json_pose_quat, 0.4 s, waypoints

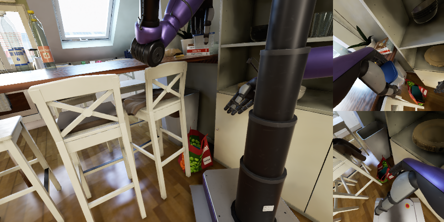R 407 -5 710, -14 69 -71, 89 -22 -39, 168, tips 26 -19 216, 37 182 218, 7 183 219, -22 184 213, -49 181 180. L 575 119 1135, 11 0 -99, -98 19 -10, 93, tips 26 -18 218, 36 -137 220, 7 -137 219, -22 -136 213, -49 -136 191. Camera -513 373 1105, 92 3 -38, 0 -100 -8
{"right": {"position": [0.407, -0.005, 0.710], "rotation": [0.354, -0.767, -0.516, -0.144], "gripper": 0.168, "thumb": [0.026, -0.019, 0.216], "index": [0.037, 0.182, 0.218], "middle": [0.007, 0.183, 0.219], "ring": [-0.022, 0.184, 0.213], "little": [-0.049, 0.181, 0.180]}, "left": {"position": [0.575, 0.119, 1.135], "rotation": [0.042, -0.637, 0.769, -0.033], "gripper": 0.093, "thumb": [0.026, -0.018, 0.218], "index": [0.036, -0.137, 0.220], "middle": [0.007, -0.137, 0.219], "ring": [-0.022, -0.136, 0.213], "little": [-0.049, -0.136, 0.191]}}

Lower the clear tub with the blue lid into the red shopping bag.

{"right": {"thumb": [0.026, -0.018, 0.216]}, "left": {"position": [0.564, 0.068, 1.068], "rotation": [0.007, -0.605, 0.795, -0.037], "gripper": 0.078, "thumb": [0.026, -0.031, 0.217], "index": [0.037, -0.131, 0.219], "middle": [0.007, -0.134, 0.219], "ring": [-0.021, -0.134, 0.213]}}
